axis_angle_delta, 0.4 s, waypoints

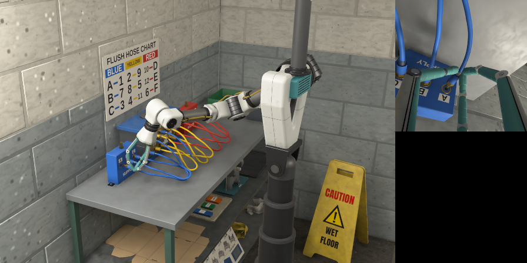R 624 116 88, 34 17 -93, -12 98 14, 3, tips 0 -12 198, 5 5 197, -2 5 196. Base. Camera -618 1538 1027, 50 -78 -38, -84 -55 1

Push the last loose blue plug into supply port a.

position: 0.5 0.2 0.0; rotation: 0.15 -0.01 -0.99 0.5; gripper: 5.7; thumb: 0.0 3.7 -1.8; index: -4.0 -2.5 -2.7; middle: 3.6 -2.5 -2.5
base: 0.0 0.0 0.0
